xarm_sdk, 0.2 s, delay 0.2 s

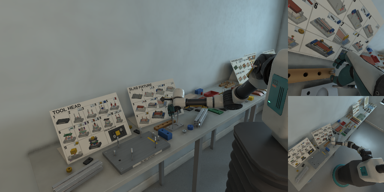R 380 -645 59, 0 0 -100, 26 -97 0, 28, tips 15 25 125, 24 68 125, 7 68 125, -10 40 66, -22 39 59. Base. Camera 394 572 664, 14 -93 -35, -99 -13 -4
arm.set_servo_cartesian([379.9, -644.9, 58.9, -179.8, 0.1, 14.9])
arm.set_gripper_position(252)
arm.move_thumb(14.7, 24.9, 124.7)
arm.move_index(24.0, 68.2, 125.2)
arm.move_middle(6.6, 68.3, 125.3)
arm.move_ring(-9.9, 40.0, 65.8)
arm.move_little(-21.7, 39.0, 59.0)
base.move(0.0, 0.0, 0.0)

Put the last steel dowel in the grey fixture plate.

arm.set_servo_cartesian([379.9, -644.2, 47.4, -179.9, 0.1, 14.9])
arm.set_gripper_position(251)
arm.move_thumb(14.8, 24.8, 124.7)
arm.move_index(24.0, 68.3, 125.2)
arm.move_middle(6.6, 67.5, 125.3)
arm.move_ring(-9.8, 40.1, 65.5)
arm.move_little(-21.2, 38.8, 58.4)
base.move(-0.1, -0.1, 0.0)
